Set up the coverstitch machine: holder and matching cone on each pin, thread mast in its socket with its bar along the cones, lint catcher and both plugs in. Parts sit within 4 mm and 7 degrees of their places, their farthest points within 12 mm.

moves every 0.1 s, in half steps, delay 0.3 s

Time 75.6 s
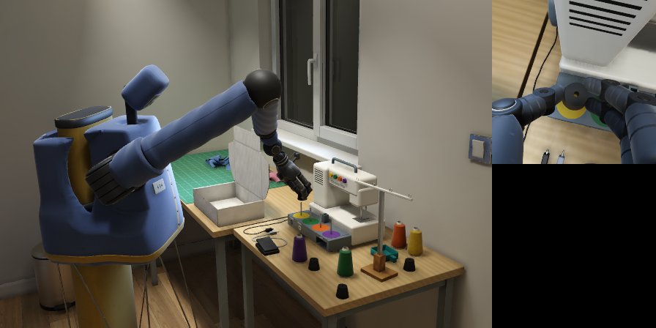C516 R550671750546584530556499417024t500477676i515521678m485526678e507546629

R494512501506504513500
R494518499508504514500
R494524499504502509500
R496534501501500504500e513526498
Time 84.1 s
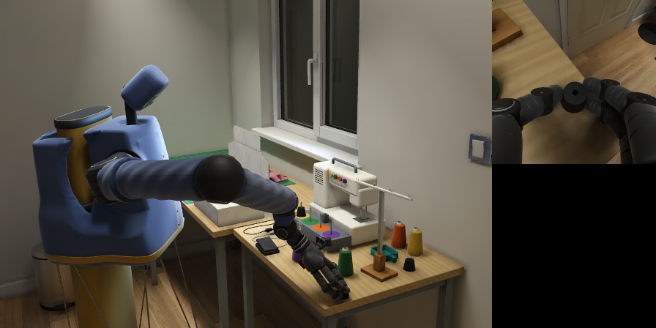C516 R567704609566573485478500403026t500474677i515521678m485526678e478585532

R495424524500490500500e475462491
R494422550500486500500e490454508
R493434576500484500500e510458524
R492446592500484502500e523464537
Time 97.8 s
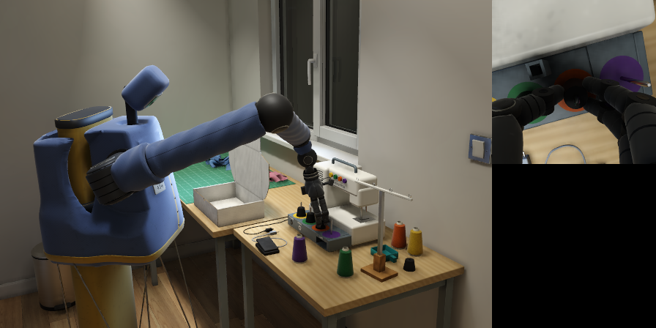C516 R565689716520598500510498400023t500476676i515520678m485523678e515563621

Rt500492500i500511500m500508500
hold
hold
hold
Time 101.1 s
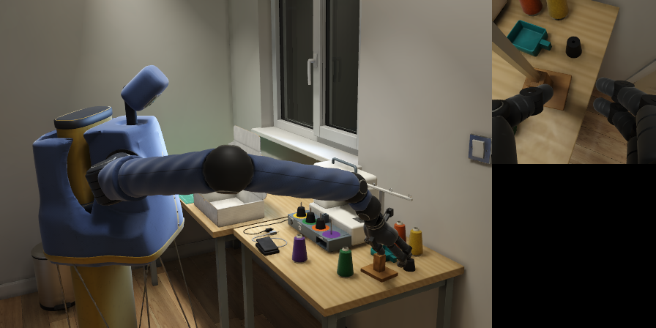C516 R616686625542579545569505428056t500460676i515539678m485539678e485583539

R549516585507486487500e554520566
R523514592507486487500e541522551
R503508576504490491500e526516534
R494504552503494494500e515512519
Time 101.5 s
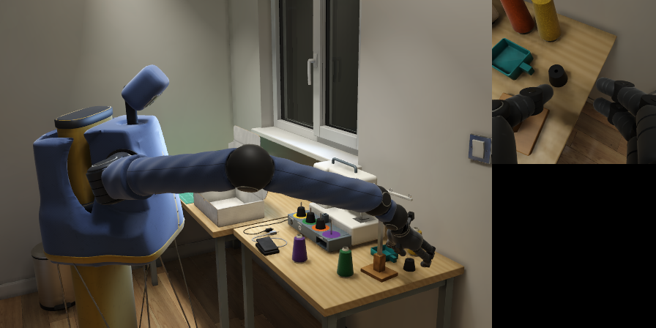C516 R633691636542573554578502437056t500460676i515539678m485539678e498585554

R495498527
hold
R499496504500500498500
hold
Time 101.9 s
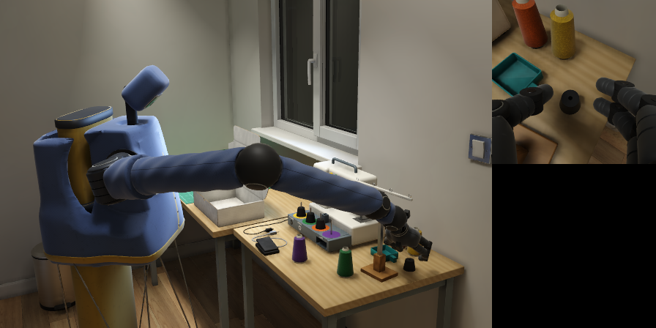C516 R633692648542570558581500441056t500460676i515539678m485539678e501586559

hold
R497506504t500504500i500495500m500495500
R497518506t500505500m500494500
R497528506i500495500
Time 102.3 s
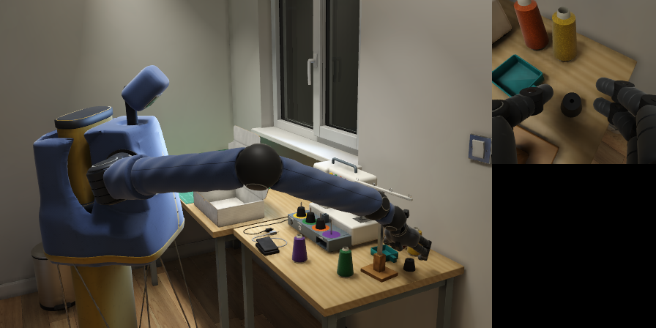C516 R633692648542570558581500442056t500460676i515539678m485539678e501586559

R497532507t500505500i500495500m500494500
R497530506t500505500i500495500m500494500e512522511
R499526506t500505500i500495500m500494500e512518513
R499520504t500505500i500495500m500494500e510518510
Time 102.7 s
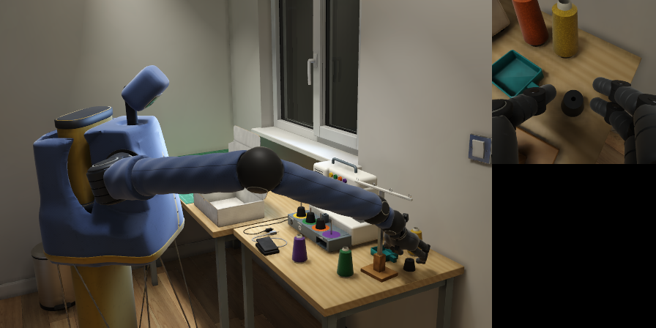C516 R633698649542570558581500442045t500465676i515533678m485533678e502589559

R497518504t500505500i500495500m500494500
R498508502t500505500i500495500m500494500
Rt500505500i500495500m500494500
Rt500499500i500495500m500499499
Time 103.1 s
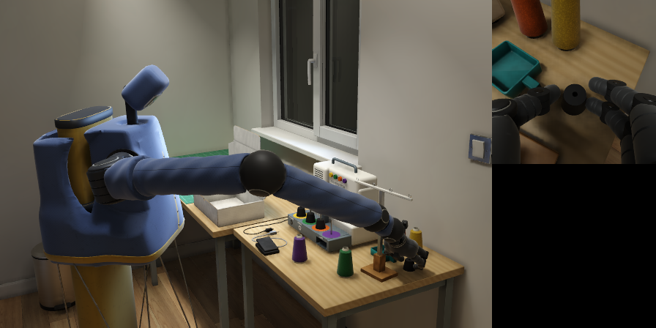C516 R633703649542569558581500442032t500472676i515527678m485526678e503591561

Ri500495500
Ri500495500
Ri500495500
Ri500495500
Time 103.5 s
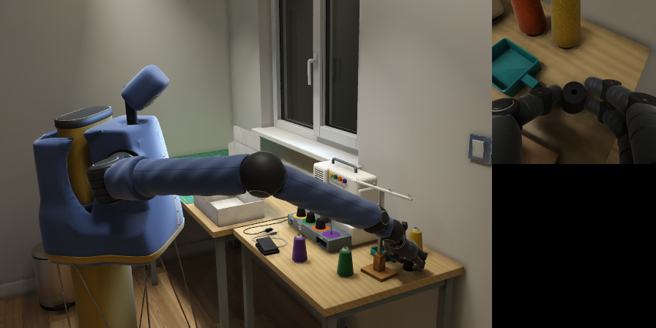C516 R633703649542569558581500441029t500472677i515521678m485525678e503592561

Rt500501500i500499500
Rt500505499i500498499m500498500
Rt500508498i500496498m500495499
Rt500509497i500494497m500494498
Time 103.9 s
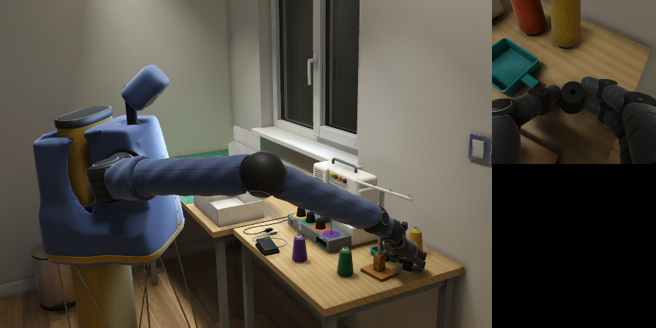C516 R633704649542570558581500441028t500471677i515518679m485524678e504592561

Ri500493497m500494498
Rt500508497i500492497m500493498
Rt500508498
hold
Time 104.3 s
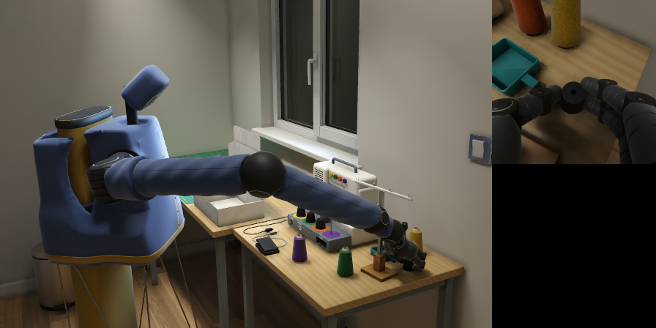C516 R633704649542570558581500441025t500473676i515518678m485524678e504592561

hold
R500482502
R500464500i500493498
R501438486
R499420465
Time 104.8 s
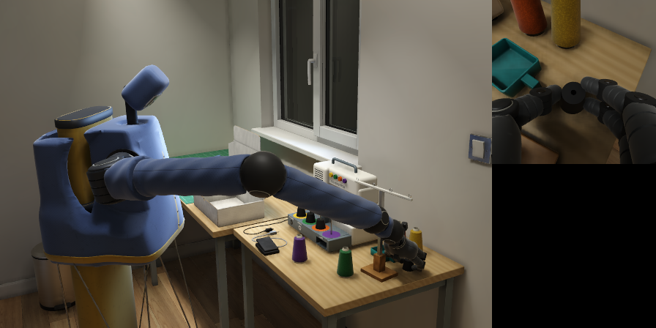C516 R633703649542570558581500441025t500473676i515518678m485524678e503591561

R491416441
R475430428
R448446433
R423458444e438458441
